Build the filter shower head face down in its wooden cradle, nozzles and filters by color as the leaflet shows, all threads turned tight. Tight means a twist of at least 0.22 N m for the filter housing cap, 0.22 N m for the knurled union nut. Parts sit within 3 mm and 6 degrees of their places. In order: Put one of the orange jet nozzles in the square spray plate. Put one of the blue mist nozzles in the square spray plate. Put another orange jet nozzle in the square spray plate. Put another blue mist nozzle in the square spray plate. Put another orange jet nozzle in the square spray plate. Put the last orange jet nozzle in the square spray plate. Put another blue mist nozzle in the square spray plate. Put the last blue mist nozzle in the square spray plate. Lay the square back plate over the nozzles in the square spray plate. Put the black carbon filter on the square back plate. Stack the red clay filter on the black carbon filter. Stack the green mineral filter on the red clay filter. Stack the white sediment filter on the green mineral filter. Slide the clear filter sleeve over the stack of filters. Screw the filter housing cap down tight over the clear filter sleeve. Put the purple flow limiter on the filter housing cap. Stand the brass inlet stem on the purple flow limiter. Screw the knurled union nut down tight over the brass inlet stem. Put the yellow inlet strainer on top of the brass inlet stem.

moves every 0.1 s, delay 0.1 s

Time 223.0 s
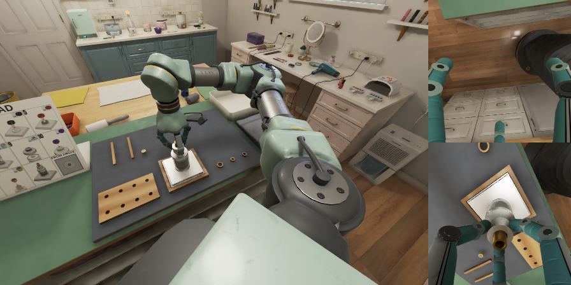C545 R475600343500600500435500424031t500477646i521512646m479511646e540555364 L383574213500600500563500578142t500582647i571459647m429459647e406502147 E449545

R501498499500566500500
R500498499500548500500
R500498499500527500500
hold
Rm520490490
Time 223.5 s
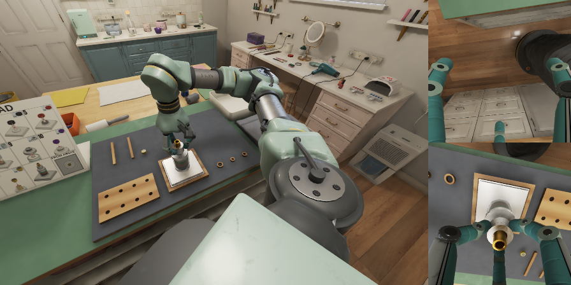C545 R475600343500600500401500486031t500477646i521512646m479511646e539558364 L383574213500600500563500578142t500582647i571459647m429459647e406502147 E449545

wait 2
Rt500507497i490496496m510495496
R501498499500499500500t500499500i499500500m500499500
R501498499500497500500t500498500i501501500m499501500
R501498499500492500500t500498500i502501500m498501500
R501499499500476500500t500497500i503502500m497502500
R501499499500458500500t500497500i503502500m497502500
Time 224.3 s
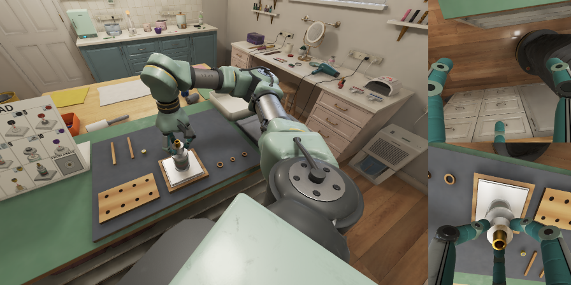C545 R474600343500600500401500484036t500474646i523513646m477512647e539558364 L383574213500600500563500578142t500582647i571459647m429459647e406502147 E449545

R501499499500443500500t500497500i502501500
R501498500500436500500t500498500
R501499499500433500500t500498500m499501500
R501499500500432500500i501501500
R501499499500431500500
